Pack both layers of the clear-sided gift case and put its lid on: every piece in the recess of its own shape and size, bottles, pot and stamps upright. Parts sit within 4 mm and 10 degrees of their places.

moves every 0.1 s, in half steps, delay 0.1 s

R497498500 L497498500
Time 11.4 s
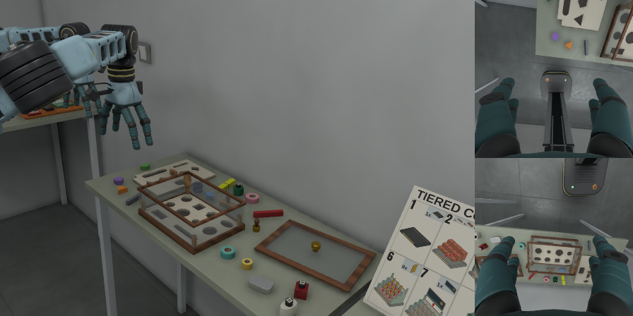C523 R438590488500600500423500564112t519434631i519566631m481566631r481434631e422539413 L385600567500600500577500436112t519566631i519434631m481434631r481566631e310556579

R499498498
R503500495
R513500487502502499500e498504491
R524502475502504499500e494508484
R538504464502506499500e492512478 L496500498
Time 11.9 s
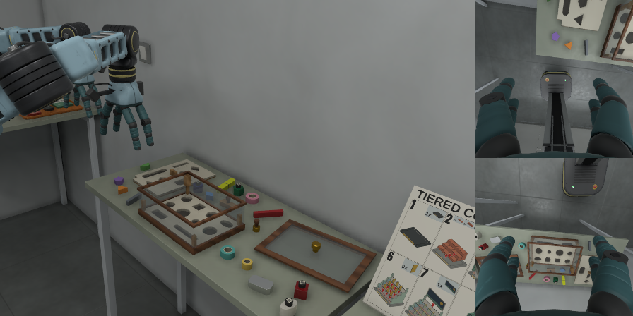C523 R439591487500600500424500565112t519434631i519566631m481566631r481434631e422540411 L385600567500600500577500436112t519566631i519434631m481434631r481566631e310556579

R547510453503508500500e492518471
R555516444503508500500e492524468
R559524436503508503500e491532464
R560534428501506504500e492542462
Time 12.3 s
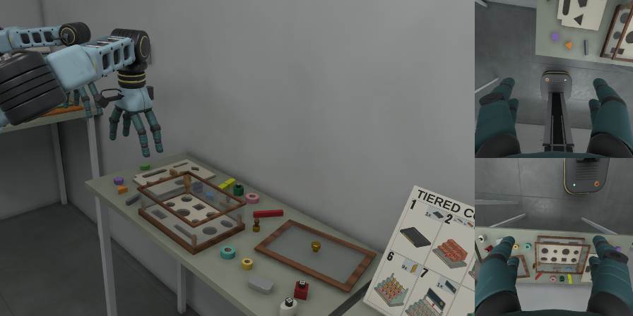C523 R448592479499600503426498568112t519434631i519566631m481566631r481434631e421545406 L385600567500600500577500436112t519566631i519434631m481434631r481566631e310556579

R557544425501504507500e494548464
R554558424501502507500e497554468
R548570429500496510500e502564475
R539582437499490511500e507568484
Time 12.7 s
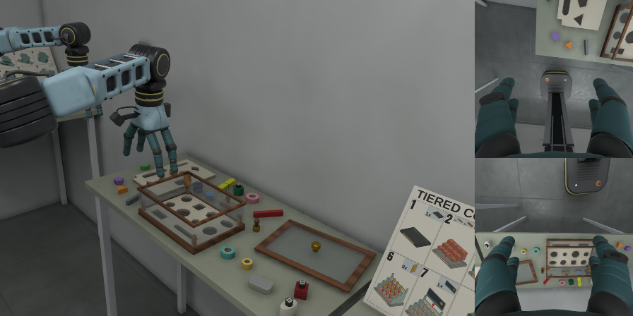C523 R458600467495600504428493569112t519434631i519566631m481566631r481434631e420553400 L385600567500600500577500436112t519566631i519434631m481434631r481566631e310556579

R531592449496484514500e515576493
R522598461493478514500e519570505
R517598473490472513500e527568517
R513594484489468512500e527560527 Le504504499
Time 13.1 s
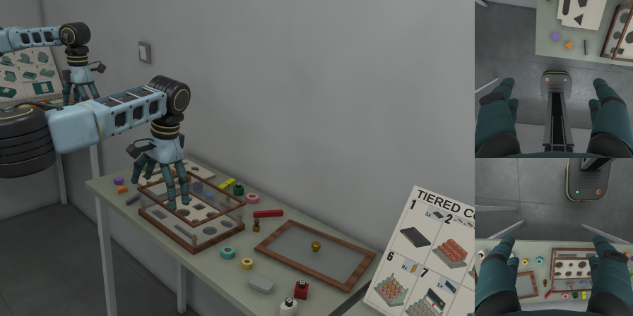C523 R463615459486599502423488563112t519434631i519566631m481566631r481434631e422564399 L385600567500600500577500436112t519566631i519434631m481434631r481566631e310557579

R512586493488464510500e529550533
R512576495484460508500e530540540
R515564496480458504500e533532543
R519550495477458501500e530528543
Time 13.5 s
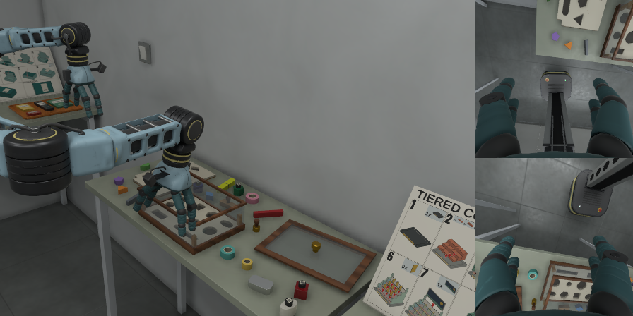C523 R466630457480598492412486546112t519434631i519566631m481566631r481434631e427572405 L385600567500600500577500436112t519566631i519434631m481434631r481566631e310557579

R524534491476460499500e527522542
R530520486475462498500
R533508481472466494500e522510536
R535498476474470493500e520464538 Le502502496
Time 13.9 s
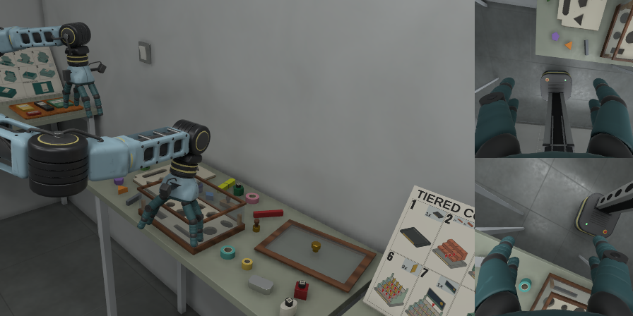C523 R470636455484595474404491527112t519434631i519566631m481566631r481434631e431575411 L385600567500600500577500436112t519566631i519434631m481434631r481566631e310556579

R535488474475476492500e515452534
R536480471478480492500e513450528
R536472462478482492500e508452522
R529476466481486492500
